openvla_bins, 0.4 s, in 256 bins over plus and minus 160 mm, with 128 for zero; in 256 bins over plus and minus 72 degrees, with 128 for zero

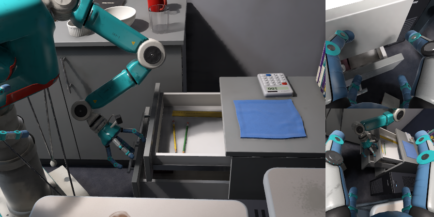R -347 24 786, 47 -15 87, 84 39 -38, 126, tips 0 -73 123, 72 0 123, 0 72 123, -72 0 123. L -104 147 1230, 74 66 8, 7 4 -100, 102, tips 0 58 123, 58 0 123, 0 -58 123, -58 0 123. Camera 1056, -6 -80 -60

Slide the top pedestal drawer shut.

128 128 128 128 128 128 255 128 128 128 128 128 128 128 128 128 128 128 128 190 132 123 126 122 121 207 128 128 128 128 128 128 128 128 128 128 128 128
